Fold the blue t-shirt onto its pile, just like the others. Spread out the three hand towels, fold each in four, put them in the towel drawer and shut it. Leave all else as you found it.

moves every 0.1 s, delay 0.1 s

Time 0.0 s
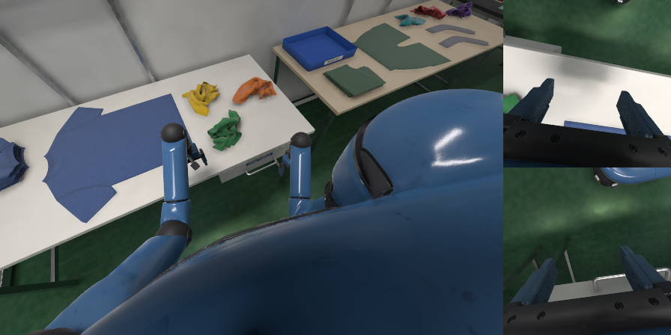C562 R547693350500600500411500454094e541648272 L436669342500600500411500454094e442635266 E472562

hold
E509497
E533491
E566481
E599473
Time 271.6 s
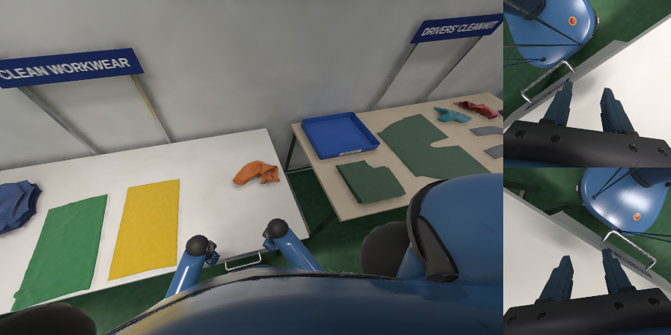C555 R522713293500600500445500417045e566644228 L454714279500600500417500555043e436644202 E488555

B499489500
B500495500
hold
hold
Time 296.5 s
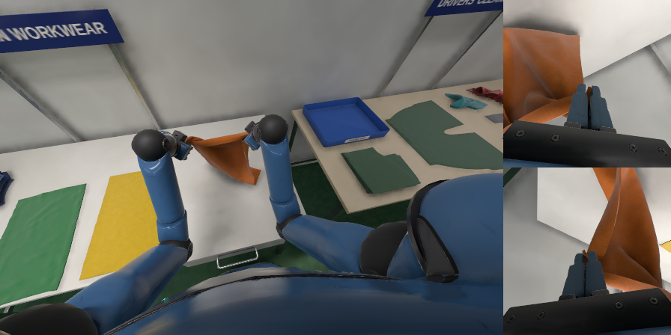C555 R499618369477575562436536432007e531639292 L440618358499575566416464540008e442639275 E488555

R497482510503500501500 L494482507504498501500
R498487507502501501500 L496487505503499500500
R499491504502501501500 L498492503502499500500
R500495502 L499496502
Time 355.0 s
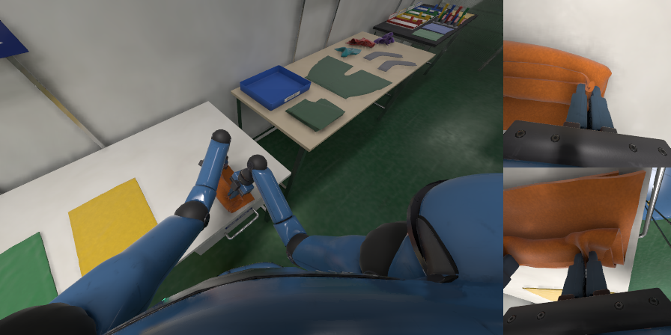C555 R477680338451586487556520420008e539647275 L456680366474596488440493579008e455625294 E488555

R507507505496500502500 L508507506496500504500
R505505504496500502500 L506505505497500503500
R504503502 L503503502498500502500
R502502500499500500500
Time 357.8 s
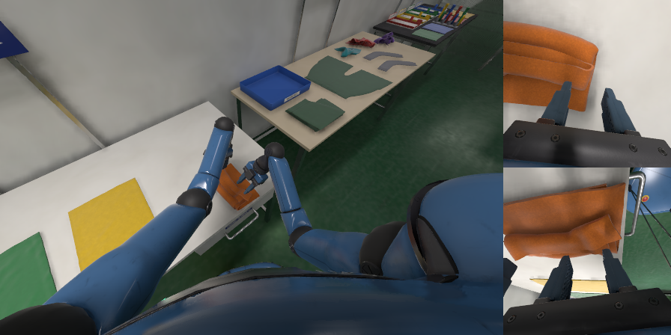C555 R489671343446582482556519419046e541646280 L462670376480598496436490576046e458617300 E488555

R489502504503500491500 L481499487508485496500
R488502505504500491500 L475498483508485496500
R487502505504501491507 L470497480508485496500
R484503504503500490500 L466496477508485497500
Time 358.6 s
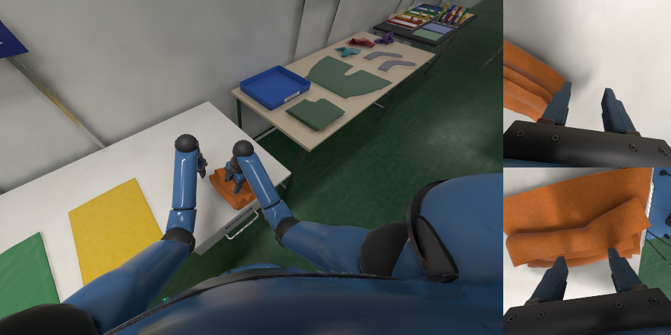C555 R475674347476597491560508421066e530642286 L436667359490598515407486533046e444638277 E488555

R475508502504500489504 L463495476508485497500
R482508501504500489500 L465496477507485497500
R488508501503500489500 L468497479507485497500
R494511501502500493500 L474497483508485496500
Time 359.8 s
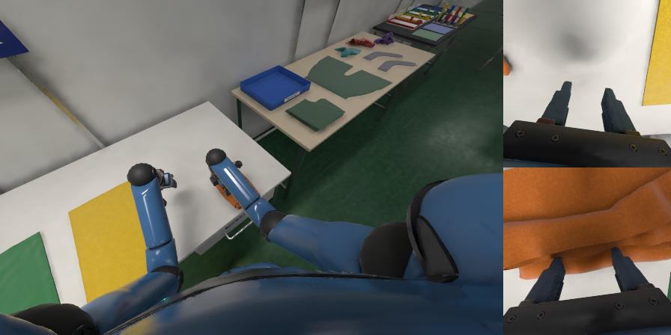C555 R468685351500600500561500421070e518636290 L410665343489593535402496479046e437647254 E488555

R513500509
R514500510
R513500511
R514500511
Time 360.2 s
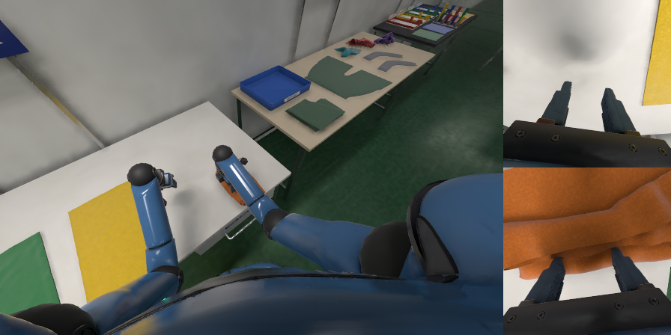C555 R473685355500600500561500421070e520637291 L410664343489593535402496479046e437647254 E488555

R514500511
R514499511
R514499511
R513499510
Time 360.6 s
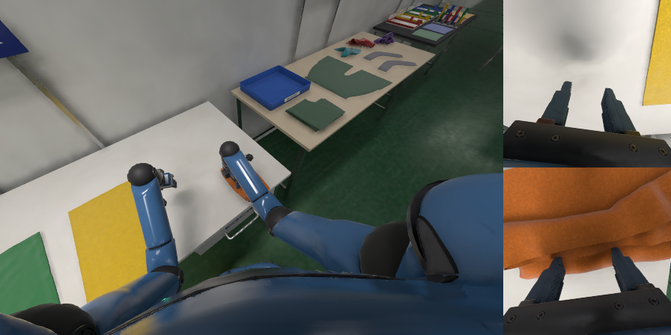C555 R479684360500600500561500421070e523636293 L410665343489593535402496479046e437647254 E488555

R511498509501500500497
R510494508502500502500
R511488507504500503494
R511481505505500503500
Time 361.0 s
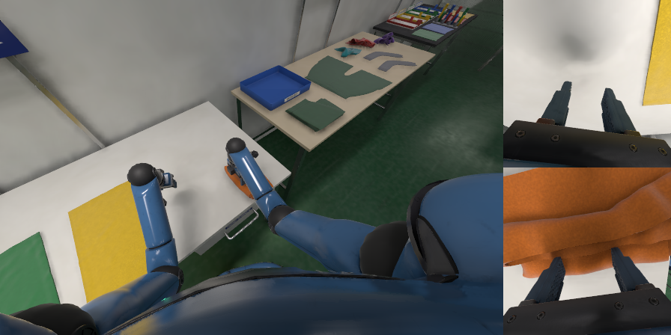C555 R484682364498600502561503421068e525636294 L410665343489593535402496479046e437647254 E488555

R510477504505500504497
R507480503505500504500
R505486502504500503500
R503492502
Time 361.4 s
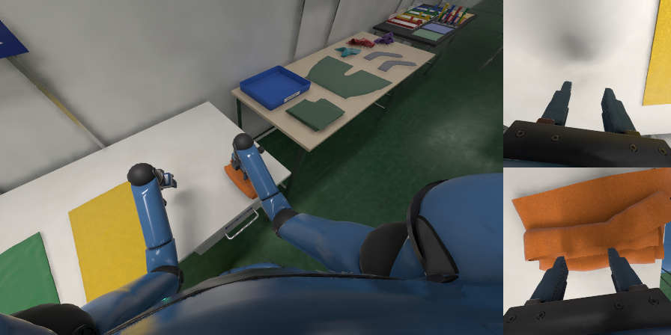C555 R488674365492599510561512422061e528639292 L410664343489593535402496479046e437647254 E488555

hold
hold
hold
R501499498501507500497 L505500502499497498500
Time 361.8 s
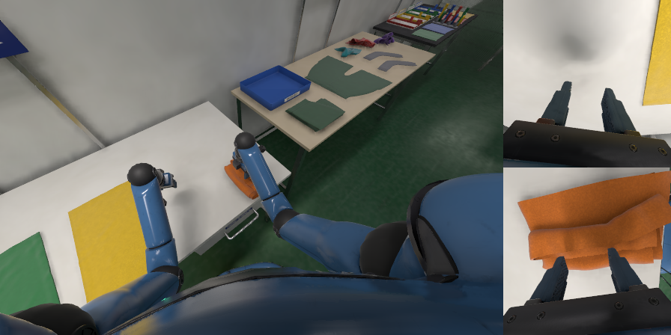C555 R489673366492599511561513422061e529639292 L410665343489593535402496479046e437647254 E488555

R502499495502515500495 L511500506498495495497
R504499492502517500500 L517501511497495494500
R505500490501517500500 L523501516497495494500
R506499488501517500500 L529502520497494494500
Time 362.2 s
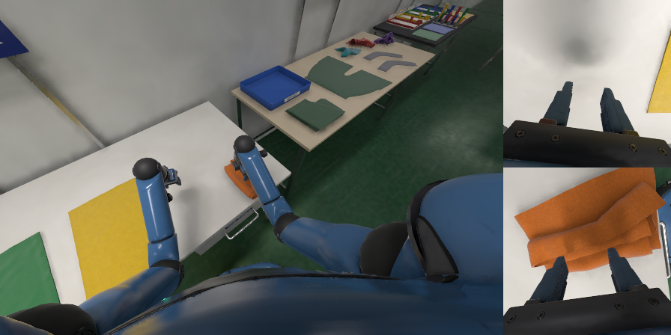C555 R490672363494599515543516411057e530640289 L416665346493595531404502473043e437646258 E488555

R507499486501517500495 L534502523497494494500
R507499485501517500500 L536502525497495494500
R507499484501517500497 L537503526497495494500
R506498484502517500500 L537503526498495493500
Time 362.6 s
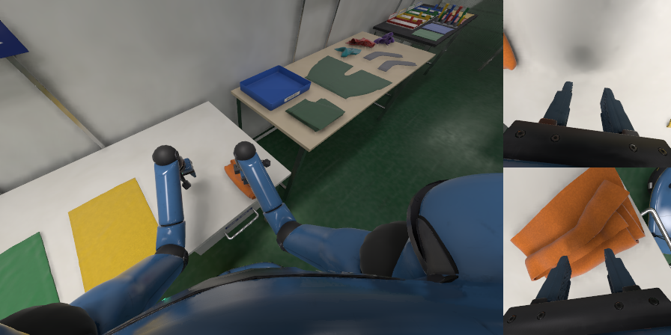C555 R493672357498598517518517403048e531643284 L430666357499597526407509464043e439642267 E488555

R506498485502516500500 L536503525498495493497
R505499487502516500500 L533503522497495494500
R504500488503517501496 L529503520497495494500
R502500490503517501500 L525503517498495494500
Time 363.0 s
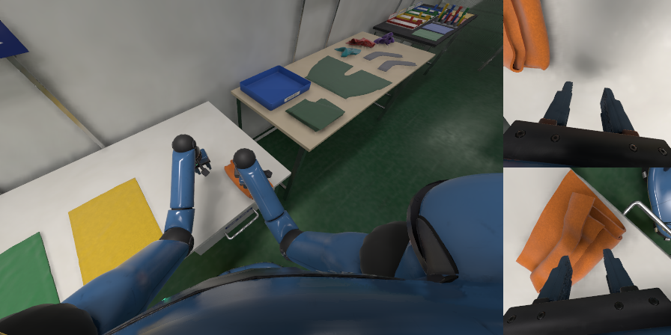C555 R495671351503598521493521403044e533645278 L446668367506597522412515456043e443637278 E488555

R501500492503517501500 L522503514498495495500
R501501493502516501500 L520504511499497496500
R500503494502516501500 L518505510499497496500
R499503495502517501500 L517507509499497497500
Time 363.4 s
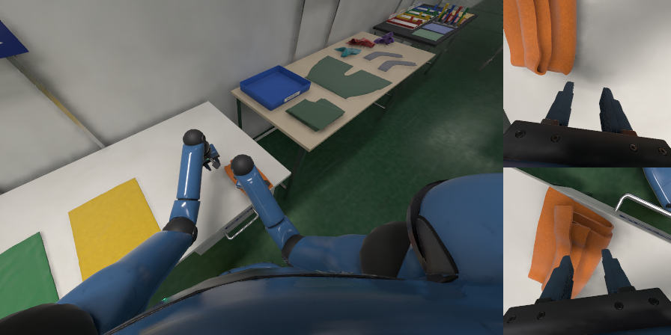C555 R496672347507597524468525409044e535646274 L456670373512597519416520450040e445633284 E488555

R499504494501517501497 L517507509499497497500
R499505494502517502500 L516507508499497497500
R499506495502516502496 L514507507499498497500
R499505496502516502500 L513506505499498496500
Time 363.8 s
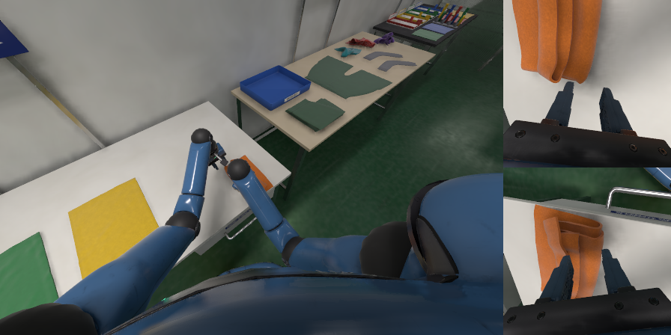C555 R495674345511596524444526421044e535647272 L463673377515597518419523445040e448631288 E488555

R499504496502517502500 L510505504498497496500
R500503497503517502500 L507504503498497497500
R500502498502515502500 L505502502499497497500
R500501499501509502500
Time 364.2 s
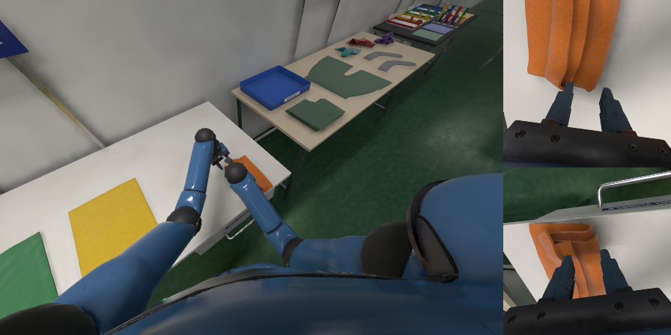C555 R495676343515596525426527439040e534647271 L467676379520597516423525441040e449628290 E488555

hold
L500500500
hold
hold
R500502500499500499500 L500502500
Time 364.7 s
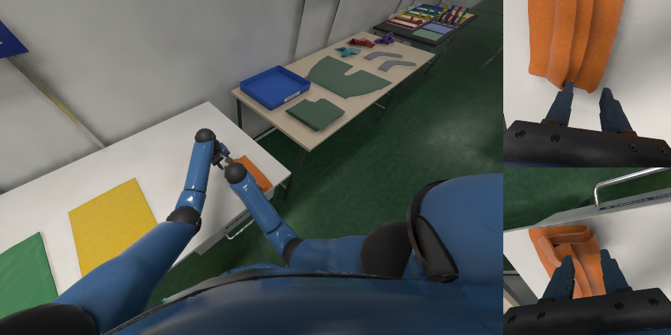C555 R495676343515596524422526443040e534647271 L467676379520597516424526441040e449628290 E488555

R501505500498500498500 L500505499
R501509500498500498500 L501509499
R501512501498500499500 L501512500
R501514502498500499500 L501514500
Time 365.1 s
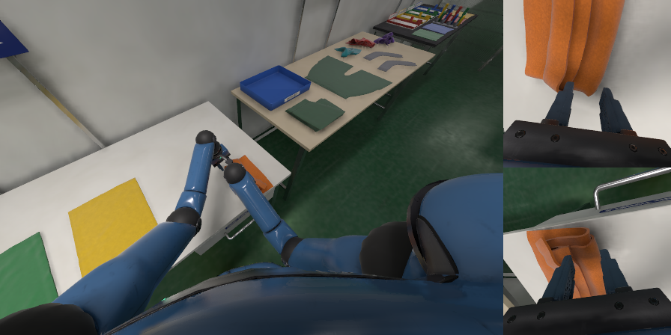C555 R495679344517596522423527442040e534647272 L468679379521597516424526441040e449629290 E488555

R501514502498500499500 L501514500
R501514501497500498500 L501514499
R501513501 L501513499
R501509501498500499500 L500510500
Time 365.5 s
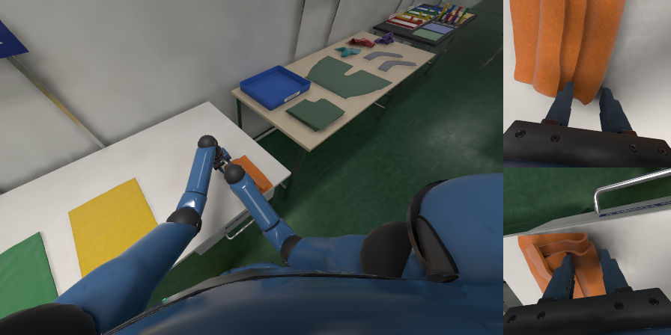C555 R496685344519596518423526441040e534646273 L468685379520597516424526441040e449629290 E488555

R501506500498500499495 L500506500500500500494
R501503500 L501503500
R501501501499500500489 L502501501500500500488
R502501501
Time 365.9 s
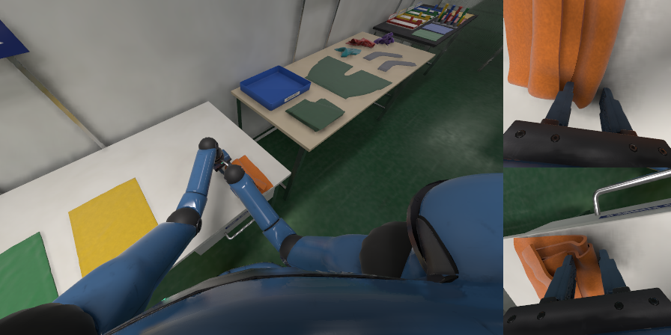C555 R496687345520597516424526441030e533646274 L468687379521597516424526441040e449629290 E488555

R502501501500500500495 L502501501500500500485
R502501501 L501501501
R501501501500500500494 L501501501499500501495
R502501501
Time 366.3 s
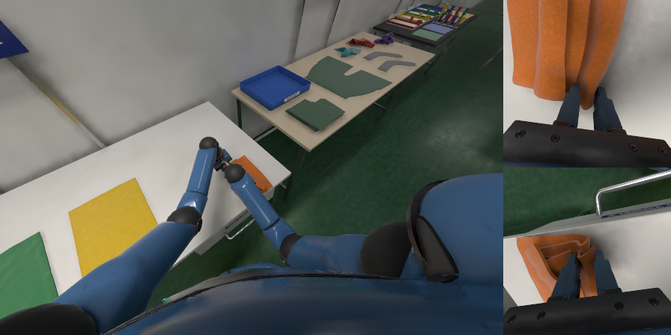C555 R497687345520597516424526441020e533646274 L469687380521596516424526441019e449628291 E488555

R502502501499500500494 L501502501500500500494
R502502501 L502502502
R503502501500500500492 L501502501500500500492
R503502502500500500492 L502502501500500500492
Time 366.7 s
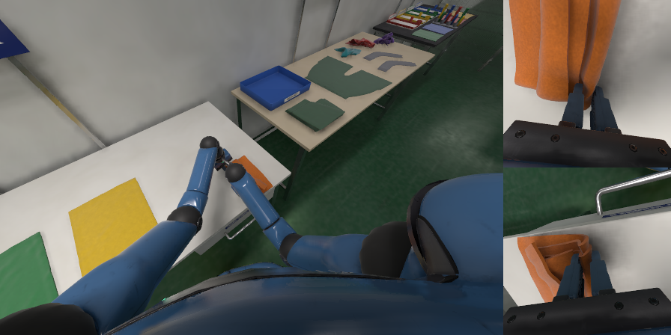C555 R497687346520597516424526441012e533646275 L470687380521596516424526441012e449628291 E488555

R503502502500500500494 L502503502499500501494
R503502502500500499494 L502503502499500501494
R503503501499500499495 L502503502500500500494
R502503501499500500495
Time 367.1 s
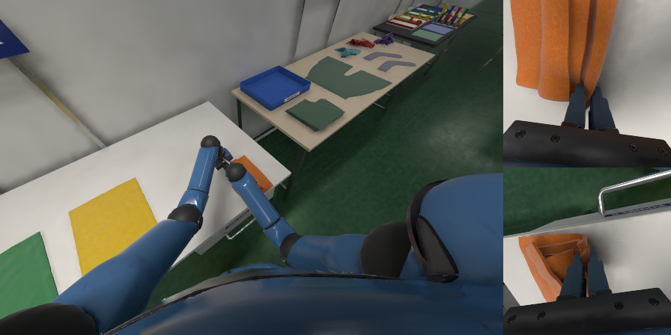C555 R498687346520596516424526441010e533646275 L470687381520597516424526441012e450627292 E488555

R502503501500500500495
hold
hold
hold
R501500500 L500500501
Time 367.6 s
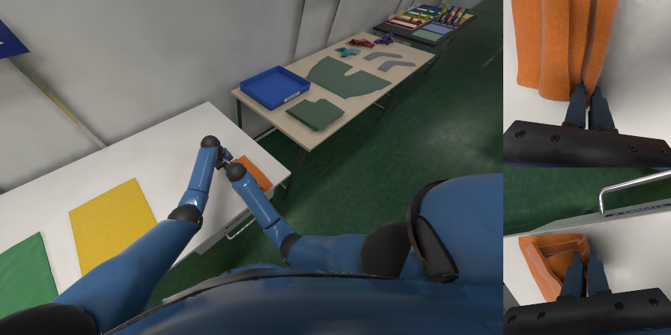C555 R498687347520597516424526441010e533646275 L470686381521596516424526441011e450627292 E488555

R500496500500499500500 L500497501500499500500
R499491502500497499500 L497492501500497500500
R499486503500496499500 L495487500500496500500
R498483503501496500500 L493483499501495499500
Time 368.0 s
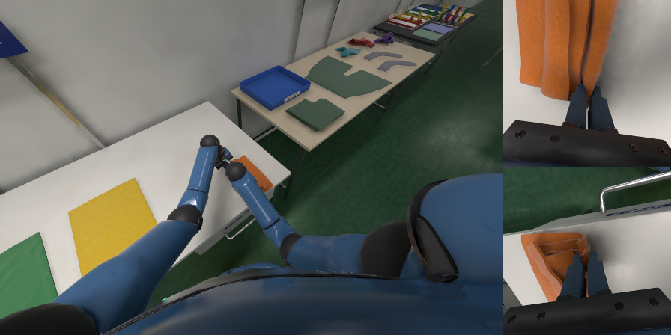C555 R497684346520596517425526439010e533646275 L470684381521596517425526439010e449628291 E488555

R498482504502495500500 L491482499501495499500
R498483505503493499500 L490483498501493499500
R498483506504492499500 L488483497501491499500
R497482508504489499500 L485482496502489498500
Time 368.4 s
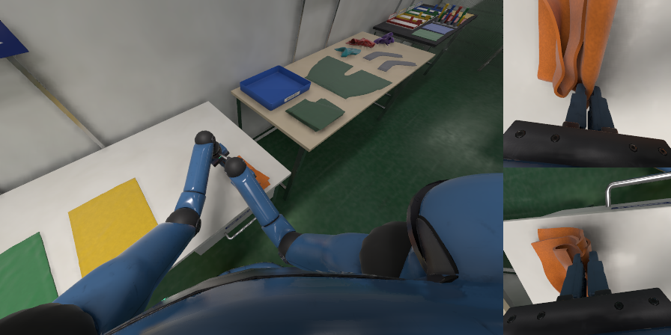C555 R497677348519596521431528433010e532645276 L466677380520596520431528433010e448629289 E488555

R496481510503487498500 L483481495502487498500
R494481511502485497500 L481481493503485498500
R493482512502484496500 L479482492503483498500
R493482513503483496500 L479483490503483498500
